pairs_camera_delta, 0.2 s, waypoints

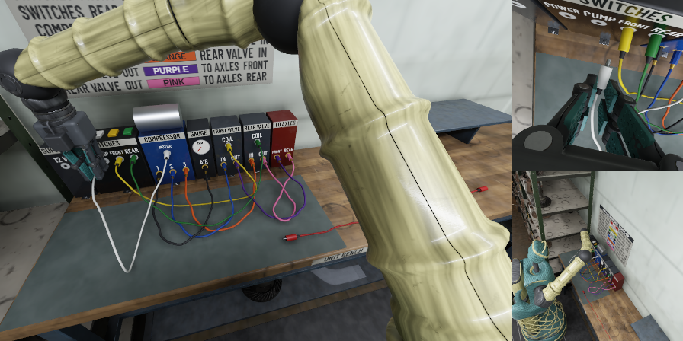R -410 -3 546, 0 73 68, 99 -9 11, 13. Head -4 39. Camera 499, 0 -78 -62

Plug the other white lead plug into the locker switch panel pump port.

position x=-18 y=+3 z=+24 rotation rx=+0.3 ry=-4.0 rz=-2.5 grip=-13
